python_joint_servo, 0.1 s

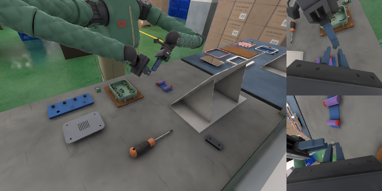R joints -60 118 42 130 127 -29 -145, 571 -173 78, 0 71 -71, 0 -71 -71, 12. L joints 64 31 -71 124 76 -60 -42, 583 -136 94, 0 -71 -71, -79 43 -44, 23. Torso joints 573. Camera 1042 -679 473, -54 54 -64, 69 72 3
right.servo_j([-1.047, 2.064, 0.742, 2.274, 2.210, -0.514, -2.532])
right.gripper.move(0.012)
left.servo_j([1.116, 0.548, -1.245, 2.157, 1.328, -1.052, -0.736])
left.gripper.move(0.023)
torso.move(0.573)

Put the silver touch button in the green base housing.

right.gripper.move(0.009)
left.servo_j([1.114, 0.545, -1.247, 2.156, 1.322, -1.051, -0.734])
